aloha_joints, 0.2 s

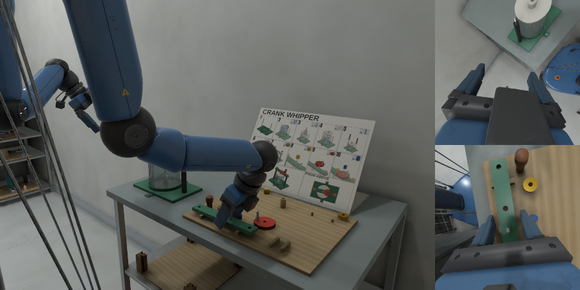R joints 20 1 78 26 -89 68, 410 -231 32, 0 46 -89, 100 -1 0, 54. L joints 42 -12 125 34 -99 -99, 393 328 234, 50 -30 -81, -83 -44 -35, 94. Torso joints 845. Base. Camera -197 -710 453, 74 62 -27, 65 -76 0
[0.726, -0.205, 2.173, 0.597, -1.726, -1.735, 1.00, 0.345, 0.024, 1.355, 0.450, -1.553, 1.191, 0.57, 0.845, 0.000, 0.000, 0.000]

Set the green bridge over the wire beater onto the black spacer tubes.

[0.725, -0.205, 2.173, 0.597, -1.726, -1.735, 1.00, 0.346, 0.026, 1.352, 0.450, -1.552, 1.190, 0.15, 0.845, 0.000, 0.000, 0.000]
